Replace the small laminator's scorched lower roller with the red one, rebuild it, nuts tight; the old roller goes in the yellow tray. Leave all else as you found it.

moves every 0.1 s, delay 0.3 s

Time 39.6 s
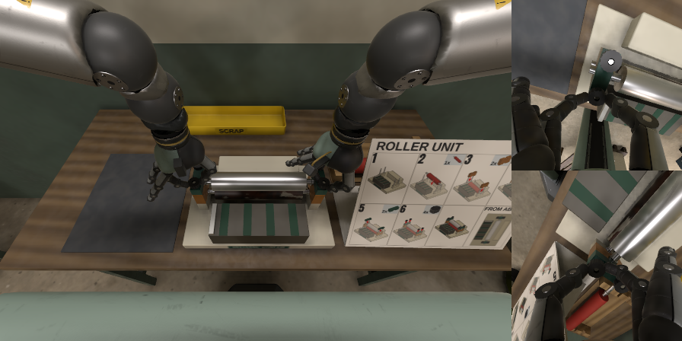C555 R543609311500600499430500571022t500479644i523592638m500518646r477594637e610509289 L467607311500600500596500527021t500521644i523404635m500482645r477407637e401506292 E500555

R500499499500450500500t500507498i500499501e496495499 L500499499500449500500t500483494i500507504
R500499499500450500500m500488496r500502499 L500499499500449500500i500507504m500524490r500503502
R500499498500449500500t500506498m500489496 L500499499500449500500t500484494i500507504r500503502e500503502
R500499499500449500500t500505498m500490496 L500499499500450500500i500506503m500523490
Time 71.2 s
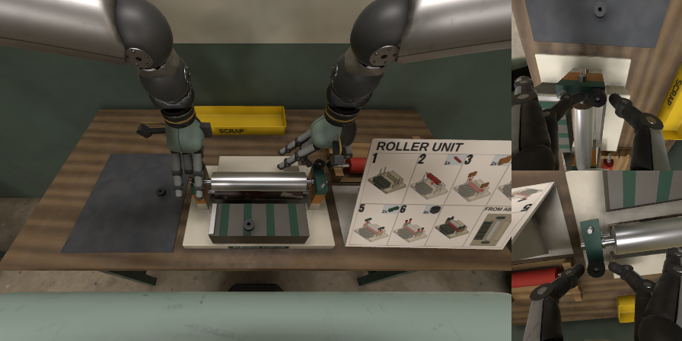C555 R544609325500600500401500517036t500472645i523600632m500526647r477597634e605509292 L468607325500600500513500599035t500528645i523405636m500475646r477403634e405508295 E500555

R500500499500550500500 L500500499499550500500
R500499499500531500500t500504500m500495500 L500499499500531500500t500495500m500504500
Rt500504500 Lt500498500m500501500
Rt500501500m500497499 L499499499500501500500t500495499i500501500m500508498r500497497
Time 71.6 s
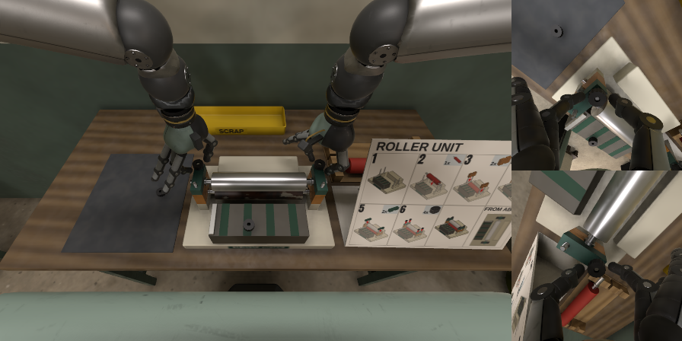C555 R544609325500600499444501583034t500473645i523602629m500524647r477599633e606512293 L468608325500600500581500559034t500527645i523399631m500476646r477401633e406505294 E500555

Rt500508498i500497503m500487496r500502498 Lt500499500i500499499m500500501r500496497
Rt500515495i500495504m500477490r500499501 Lt500497499i500499499m500503499
R500499499500496500500t500518493i500494505m500472487r500496503 L500499499500496500500t500490497i500500499m500514495r500499499
R499499498500478500500t500515494i500494505m500476489r500495504e496496500 L500499498500478500500t500483494i500503503m500525489r500504503e501502501
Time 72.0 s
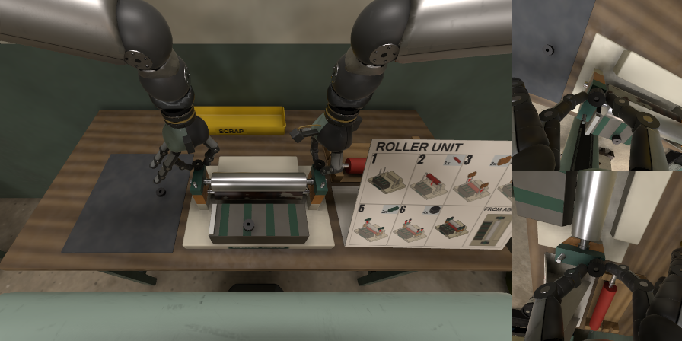C555 R544609325500600499469501595025t500477645i523602629m500520646r477598633e607513293 L468608325500600500594500534025t500523645i523398630m500480646r477401632e407504294 E500555

R499499498500458500500t500514495i500494505m500478491r500495504 L500499498501458500500t500483493i500506505m500525489r500506505
R500499498501449500500t500512496i500493505m500481492r500494504e496493498 L500499498501449500500i500506505m500524490r500506505
R500499498501447501500t500511496i500493505m500482493r500496503 L500499498500447500500t500486495i500506505m500520492r500506505
R500499498500447500500t500510497i500493504m500483494 L500499498500447500500t500487496i500505504m500518493r500507505e499507504
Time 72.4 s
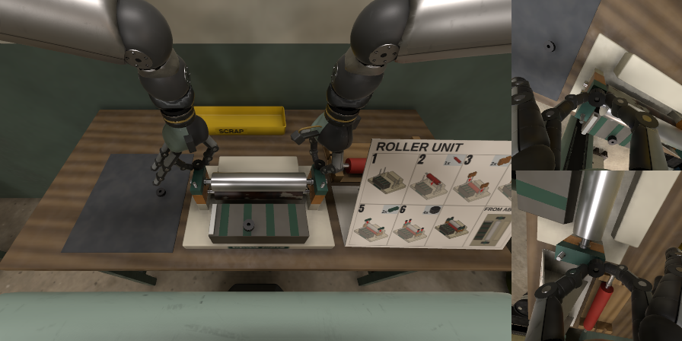C555 R544609325500600499455501590020t500479644i523597634m500517646r477594636e607512293 L468608325500600500588500548021t500520644i523402633m500482645r477400631e406504294 E500555

R500499498500447500500i500493504m500484494r500497502e494493499 L501499499501446500500t500488496m500516494r500507505
R500499498500446500500t500509497i500493504r500499501 L500499499501446500500t500489497i500502501m500515495r500504503
R500499498500446500500i500493504m500485495e495493499 L500499499500446500500m500514495r500504502
R500499499500447500500t500508498i500494503m500486495 L500499499500448500500t500490497i500502501m500512496r500502501
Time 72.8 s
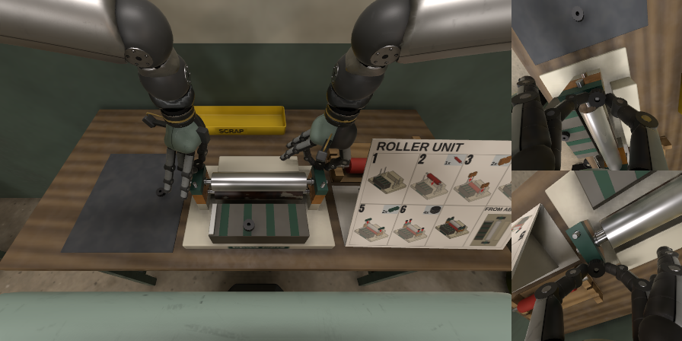C555 R544609325500600500405500532021t500479644i523589639m500518646r477590640e606510292 L468607325500600500529501596020t500520644i523409639m500483645r477407637e405507295 E500555

R500499498500446501500t500506498i500497501m500490496e496493498 L501500498501446500500t500493498i500502501m500509497r500500499e498506503
R500499498500448501500t500502500i500501499m500496499 L501500498501447500500t500498499i500500501m500503499r500498499
R501499499500451500500t500500499i500504498m500501500 L500499498500451500500t500501500i500499500m500500499r500499500
R500499499500468500500t500499500 L500500499500469500500m500499500r500499500
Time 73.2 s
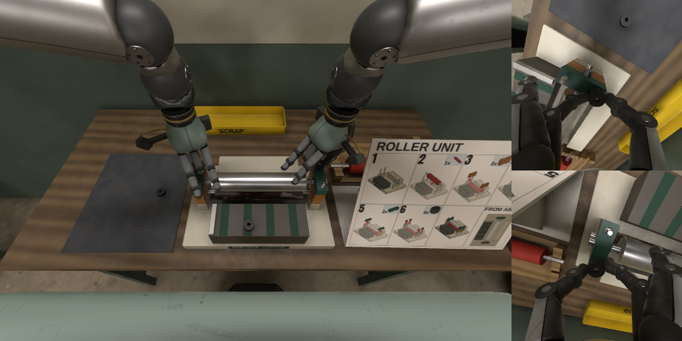C555 R544609325501600500412501453021t500479644i523581644m500518646r477588641e604507291 L468607325500600499450500587021t500520645i523411640m500482646r477413641e404510296 E500555

R500500499500492500500 L500500499500492500500t500500499m500499500
R500500499501521500500t500499500m500500499e499501501 L501499499500521500500t500501500m500499500e503496499
R500499499501543500500t500497500m500503500 L500499499500543500500t500503500m500497500
R500499499500552500500t500495500i500507496m500506500r500506496 L500499498500552500500t500505500i500496497m500495500r500496497e503493498
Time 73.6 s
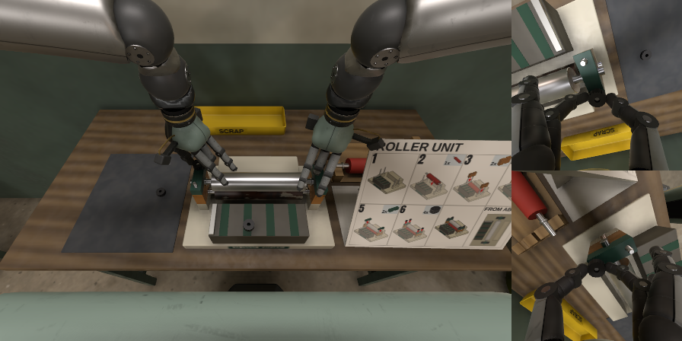C555 R544609325500600500459500409024t500478644i523583643m500520646r477587641e603504290 L468607325500600500407500538024t500522645i523411640m500481646r477411640e403513297 E500555

R500499499499552500500t500495500i500512492m500506500r500509493 L500499498500552500500t500505500i500494496m500495501r500491493
R500499499500553499500i500513491m500504500r500507495e501506504 L500499499500552500500i500494495r500492494e504493498
R500499499500554499500t500499500i500512492r500510492 L500500499499554500500i500493494
R500500499500553500500i500508494r500510492e502507503 L500499499499553500500i500492494m500499500
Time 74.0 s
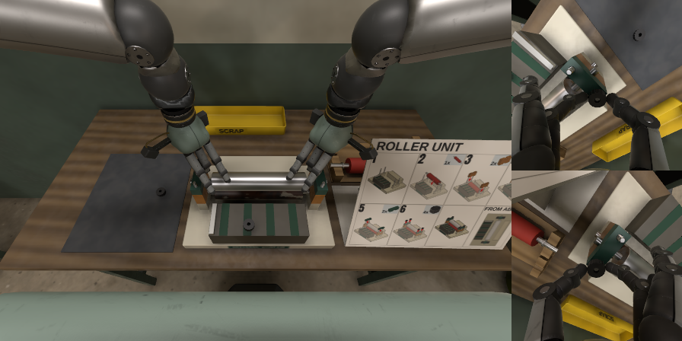C555 R544609325500600500419500442029t500475644i523585642m500522646r477588641e604506291 L468607325500600500439500579029t500525645i523411640m500478646r477410640e404511297 E500555

R500500500500553500500i500506496r500507494 L499499499500553500500i500492494m500499500r500496496
R500499499500553500500 L500499499500554500500r500496496e504492497
R500499499500553499500m500499500r500503497 L499499499500553500500t500499500m500502500r500494495
R500499499500554499500t500504500m500496500e502505503 L500499499500553500500t500495500m500505500
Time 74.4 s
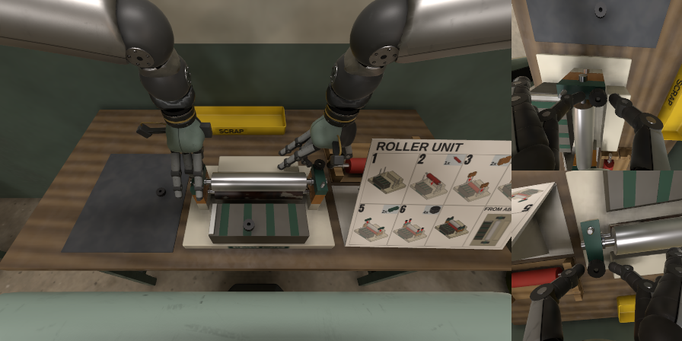C555 R544609325500600500402500517036t500472645i523599632m500526646r477598634e605509292 L468607325500600499513501599035t500528645i523403633m500475647r477403634e405508296 E500555

R500500499500550500500 L500500499500550500500
R500499499500531500500t500504500i500502498m500496500 L500499499500531500500t500495500m500505500r500497497
R501499499500511500500t500504500m500496500 L500499499500511500500t500498500m500501500
R500499499500502500500t500501500i500502498m500498500 L499499499500502500500t500495499i500499499m500509498r500500499
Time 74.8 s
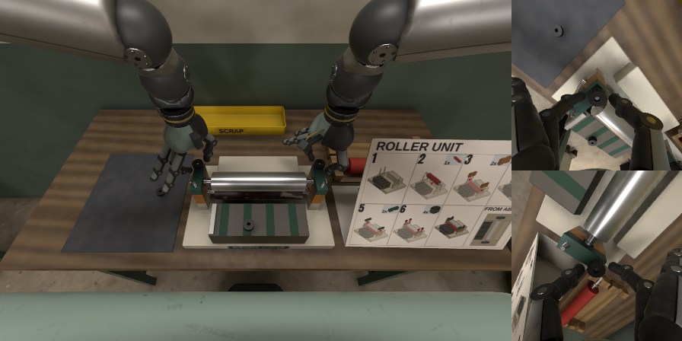C555 R544609325501600500444501583034t500473644i523601631m500525646r477602630e606512293 L467607325500600500581500559033t500527645i523399630m500476647r477400632e406505294 E500555

Rt500508498i500500499m500488496r500497503 Lt500488496i500502502m500519493r500502501
Rt500515495i500497502m500478491r500494505 Lt500482493i500505504m500528487r500504503
R500499499500496500500t500520492i500495504m500471486 L500499499500496500500t500488496i500508506m500518493r500506504e502498500
R500499499500477500500i500495504m500474488r500494505 L501499499500477500500t500491497i500507506m500514494r500505503e501500501
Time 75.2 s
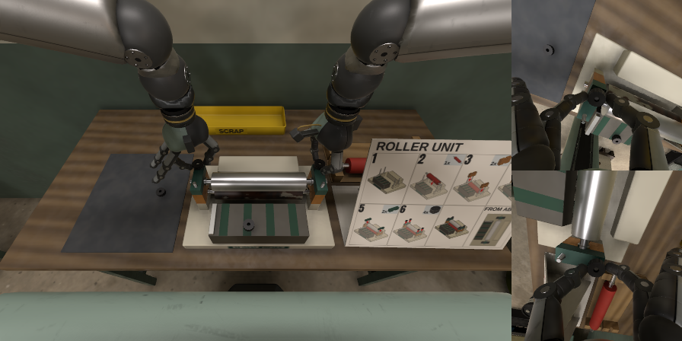C555 R544609325500600499469501595026t500477644i523600631m500520646r477603629e607513293 L468607325500600500594500534025t500523645i523399631m500480647r477400632e406504294 E500555

R499499498500457500500t500518493i500496503m500475489r500494505e496493499 L501499499501457500500t500492497i500507505m500513495r500502502
R499499498500449501500t500516494i500497502m500477490r500493505 L500499499501449500500t500492498i500507504m500512496
R500499498500447501500t500515495m500478491r500493505e497493498 L500499499500447500500i500506504r500498499
R500499498501446501500t500514495m500479492 L500499499500446500500i500506503m500513495
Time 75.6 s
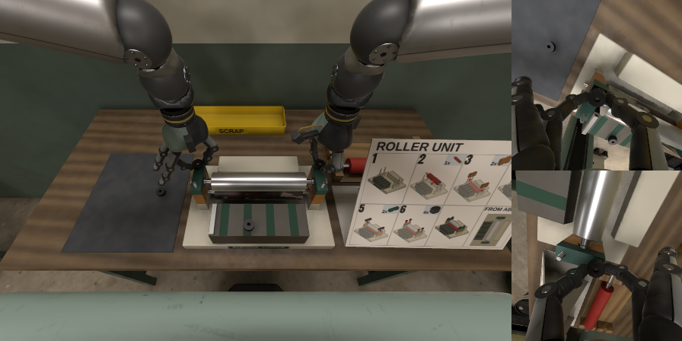C555 R544609325500600499456501590020t500479644i523593637m500517645r477597634e607513293 L467607325500600500588501548021t500521644i523406636m500483646r477411640e407504294 E500555

R500499498501446500500i500501499m500480492r500494504 L500499499501446500500i500506503r500501500
R500499498500447500500t500512496m500481493r500495503e494493499 L500499499501447500500t500493498m500511496e498507503
R500499498500446500500t500511496i500502499m500482493 L500499499501447500500t500494498i500505502
R500499498500447500500t500510497m500483494 L500499499500447500500i500505502m500510497e499506503
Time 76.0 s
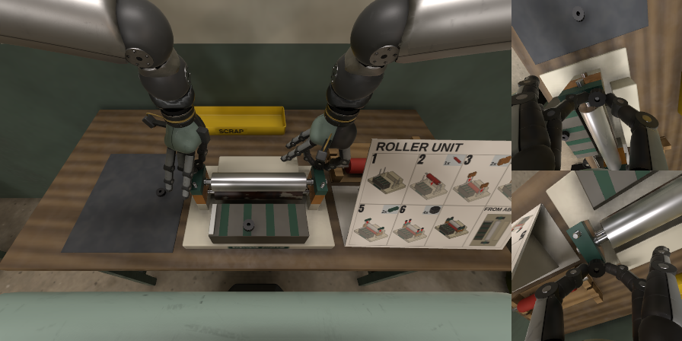C555 R544609325500600500405500532021t500480644i523587641m500518646r477590639e606510292 L468607325500600499528501596021t500521644i523413641m500482646r477410640e405507295 E500555

R500499498500446500500t500508498i500502498m500488496e494493498 L500500499500446500500t500496499i500503501m500507498r500496498
R500499499500447500500t500503499i500501500m500496499 L500500499501447500500t500499499i500499500m500502499r500498499
R500499499500450500500t500500499i500499501m500501500r500501500 L500499498501450500500t500501500i500497499m500499500r500499499
R500500499500470500500t500499500e496496500 L500500498500470500500i500497499
